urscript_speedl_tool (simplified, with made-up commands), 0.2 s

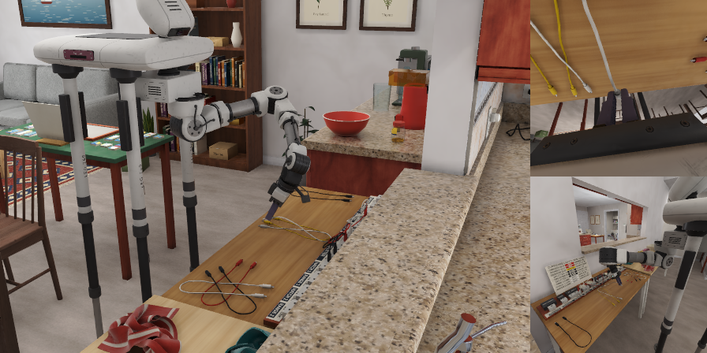R 11 751 1727, -43 90 11, -30 -2 -96, 11. Base. Camera 1564, 0 33 94, 100 1 0

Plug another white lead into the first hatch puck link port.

speedl(in_tool([0.111, 0.157, -0.150, -0.01, 0.85, 0.14]), a=5)
rq_move(255)
set_base([0.000, 0.000, 0.00])
